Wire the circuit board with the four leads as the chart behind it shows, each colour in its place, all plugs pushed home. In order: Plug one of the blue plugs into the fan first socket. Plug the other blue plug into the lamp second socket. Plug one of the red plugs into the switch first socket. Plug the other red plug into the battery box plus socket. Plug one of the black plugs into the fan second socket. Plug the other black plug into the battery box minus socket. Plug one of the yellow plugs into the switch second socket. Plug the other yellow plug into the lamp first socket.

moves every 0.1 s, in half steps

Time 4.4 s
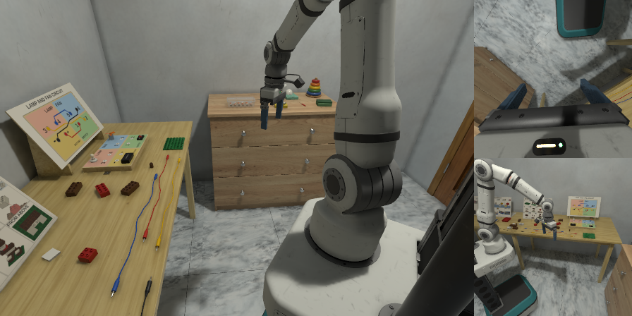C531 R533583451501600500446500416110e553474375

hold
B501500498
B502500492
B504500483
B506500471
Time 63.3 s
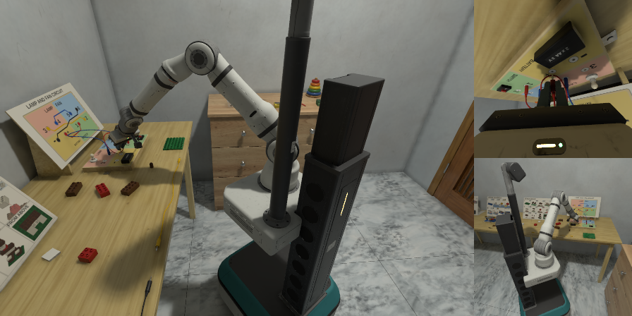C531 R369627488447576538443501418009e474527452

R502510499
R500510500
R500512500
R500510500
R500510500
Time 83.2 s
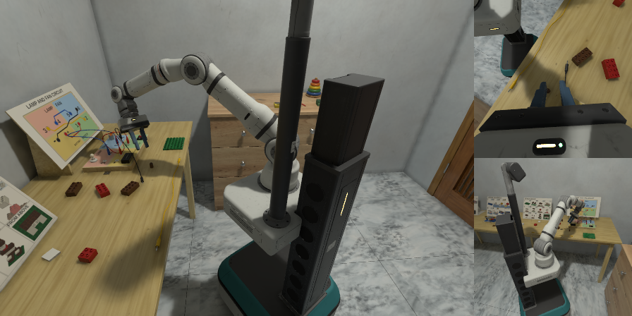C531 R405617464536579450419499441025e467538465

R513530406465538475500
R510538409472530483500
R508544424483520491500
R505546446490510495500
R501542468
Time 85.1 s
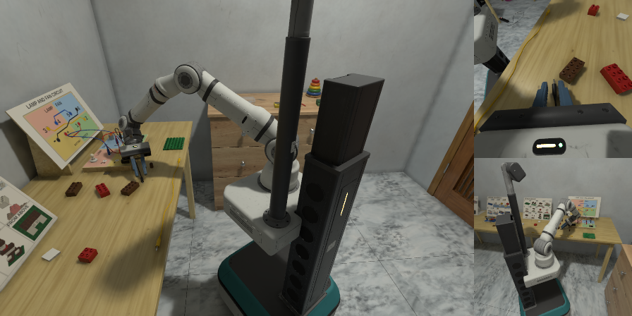C531 R407636445533564430409500457020e461546464

R498522501
R500516500
R500510500500500500479
R500506500
hold
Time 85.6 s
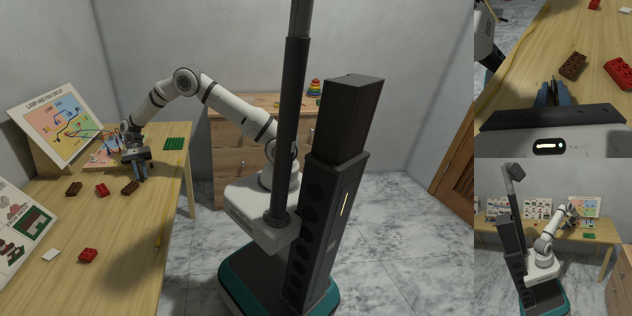C531 R406640445533564430409500458014e459548464

hold
hold
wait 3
R500484500
R498462501502498501500
R493438506510492505500
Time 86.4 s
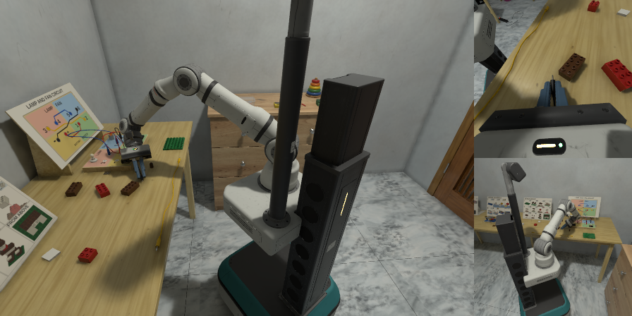C531 R406637445533564431409500458009e460546464

R491426513517484509500
R489430518528476517500
R485442521534468523500
R483454526540462528500
R482460530538462530500
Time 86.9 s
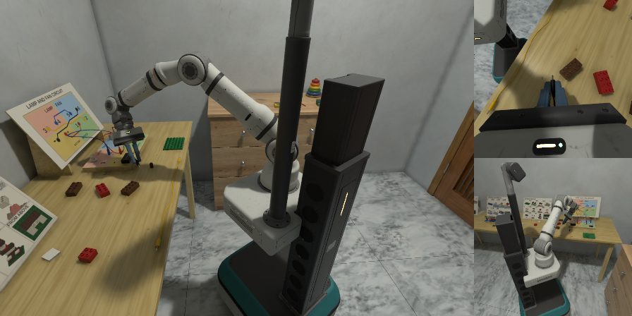C531 R403622450534583456421499439009e466536457

R481466535537462533500
R479472535533462534500
R477478540532462536500
R475482543529464539500
R476486545525464542500
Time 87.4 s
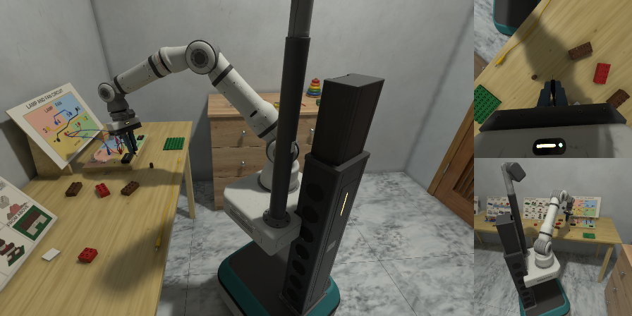C531 R398615458517598488443500418009e476525451

R474490545523464543500
R472492544522464546500
R468492541518464547500
R465492538514462548500
R460494533512464547500
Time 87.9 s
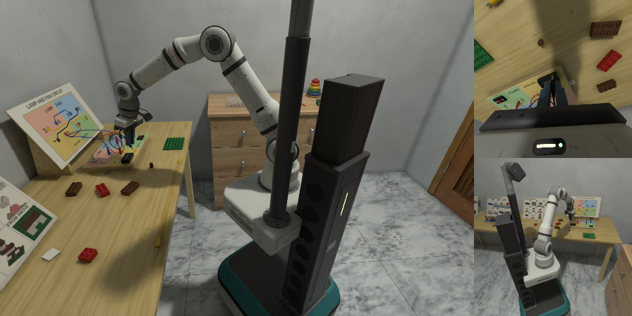C531 R390613470475597506475499403009e487517451

R459498525507466544500
R461504516504470541500
R466508510502476535500
R471510507502482527500
R474512504502484520500
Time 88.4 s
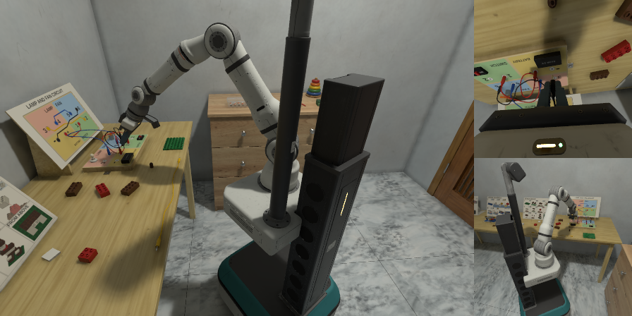C531 R381614474445584500500499400009e489516454

R474514504501486518500
R473520502500490515500
R473524502499492511500
R472532498
R472538498
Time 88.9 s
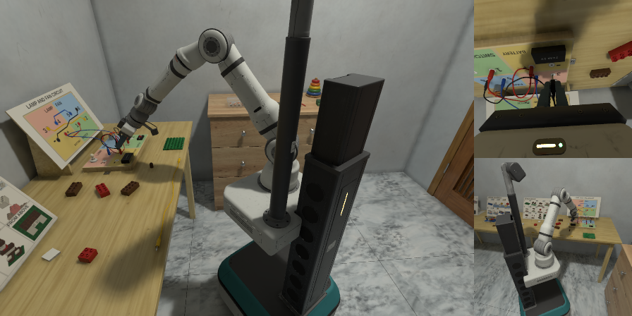C531 R374619474437577495508500400009e484520457

R479534498
R489524499
R498512499
R499506498
hold
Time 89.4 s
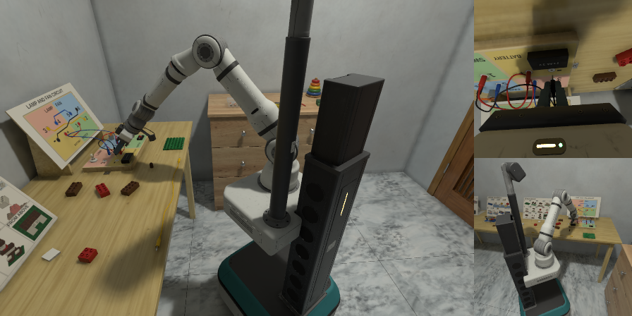C531 R371625474436577495508500400009e479523457

R500500500
hold
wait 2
R496510501
R492518502
R494520502
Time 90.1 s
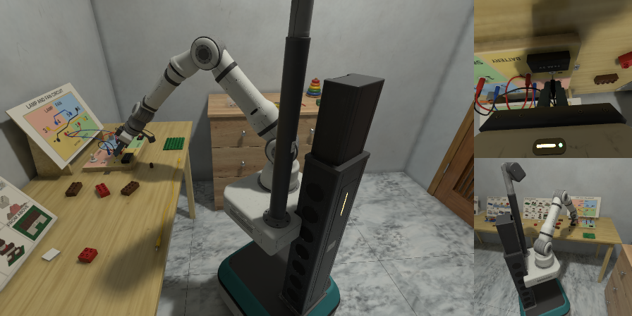C531 R370628474437577494509500400009e478525458

R498512501
R500508500
R500510500
R500510500
R502510499
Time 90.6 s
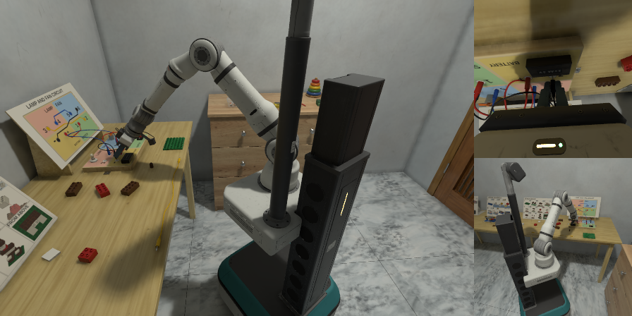C531 R370630474436577494509500400009e477526458

R500510500
R500508500500500500500
hold
hold
hold
R500512500
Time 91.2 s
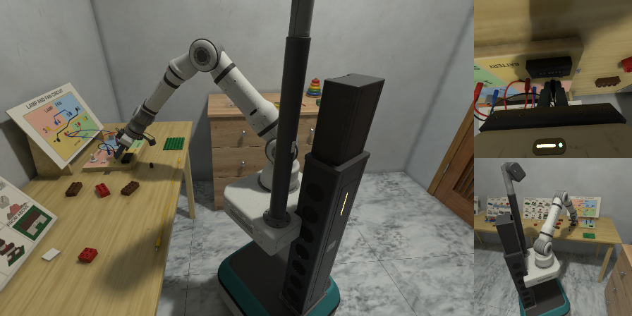C531 R370630474436576494509500400009e476526458

R500518500
R500522500
R500524500
R500526500
R500526500
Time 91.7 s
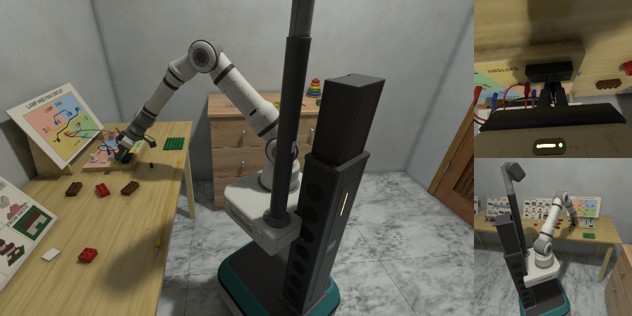C531 R370632474435576494509500400009e475527458

hold
hold
R500514500
R500508500
R500502500
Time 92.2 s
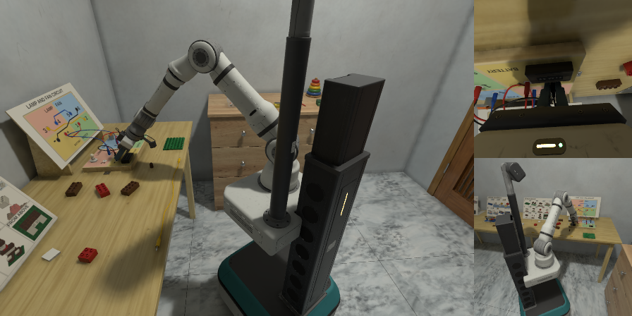C531 R370632474435576494509500400009e475527458

R500498500
hold
hold
hold
R502498499500500500517
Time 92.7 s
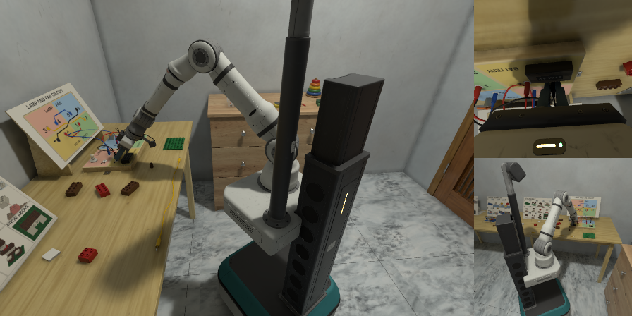C531 R370632474436577494509500400009e475527458

hold
hold
hold
hold
R500500500
R506492500
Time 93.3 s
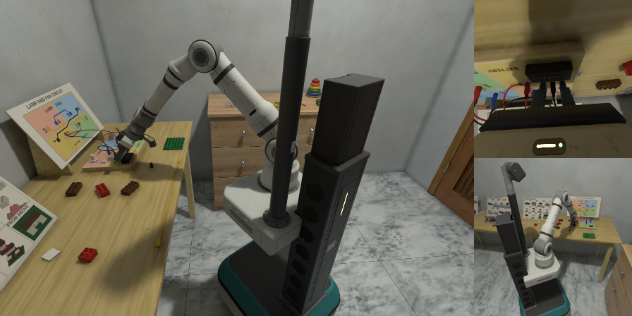C531 R370632474436577494509500400026e476527458

R518480503
R535464504500498500500
R552452505499496498500
R556450506500492492500
R552456505502484485500
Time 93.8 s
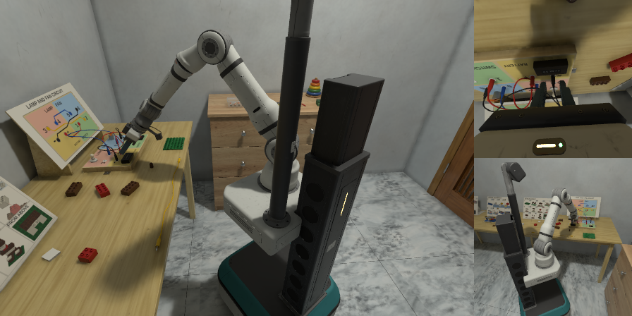C531 R379623475438578492511500401026e485519458

R545468505505474475500
R546472507509466466500
R548474508511460461500
R547474511514458458500
R547476511519456459500
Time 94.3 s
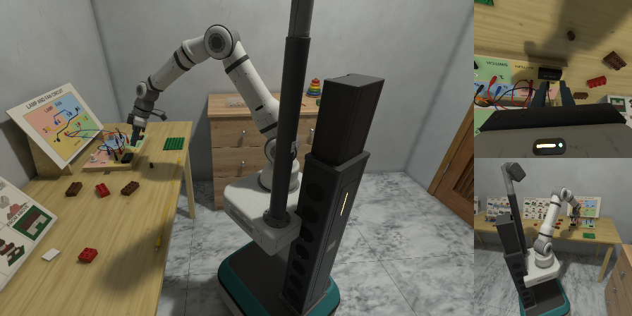C531 R391616477465592485539500408026e489517459

R549476510521456460500
R550480508524456461500
R550482508527456465500
R550488508529456466500
R552490507533454469500
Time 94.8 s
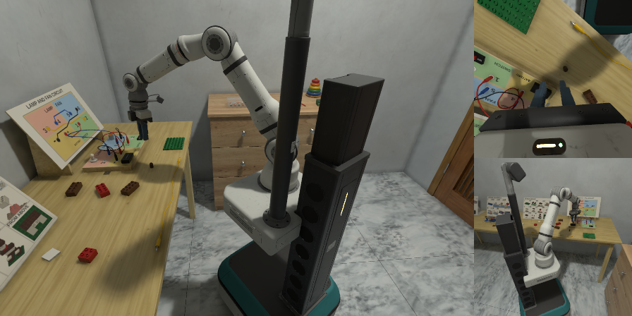C531 R404611479499600499570500429026e487517456

R554496507535454471500
R554500507538456474500
R554506507539456476500
R554510505540456480500
R554514505541456483500
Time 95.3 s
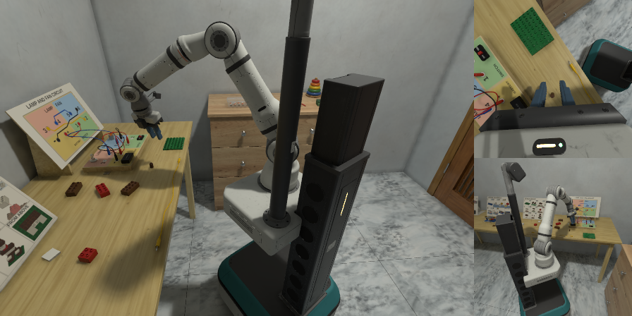C531 R418611481514593534592500461026e490514448

R551520503542458487500
R549524504543458489500
R549530504544456493500
R547536503541460496500
R542544502533466498500
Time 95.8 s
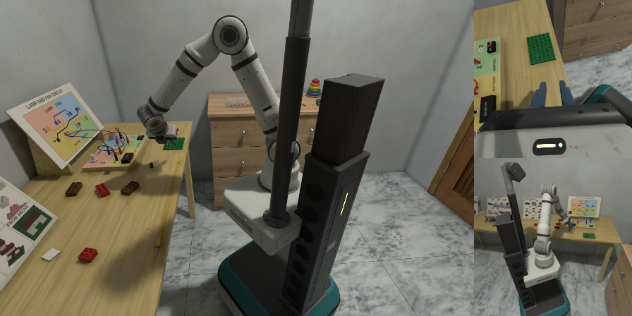C531 R430618482502573568600500497026e496511441

R534550502523476499500
R526552503513486500500
R517544501506494500500
R509532502
R504520501
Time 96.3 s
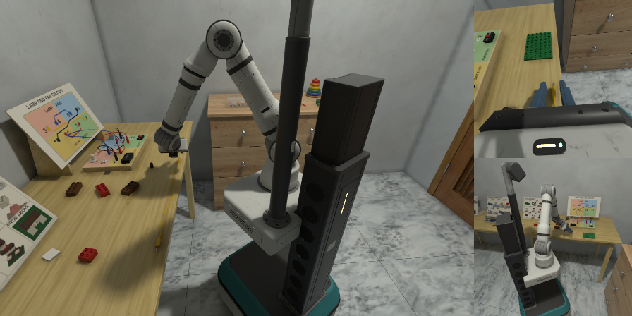C531 R436629483493564576600500509026e491514439

R500510500
R500504500
R500502500
hold
hold
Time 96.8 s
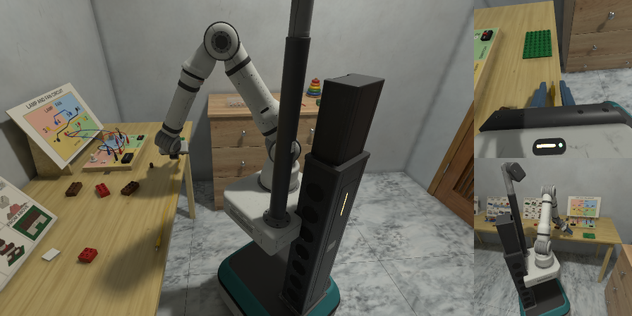C531 R436631483493564576600500509026e489515439

hold
hold
R498510501
R499520502500502500500
R497530503
R497532503500502500500
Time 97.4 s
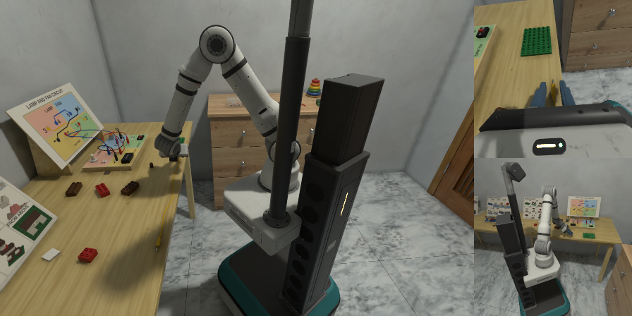C531 R435635483494564576600500508026e486517439

R498530501
R500524500
R502516499
R502510499500500500474
R500506500
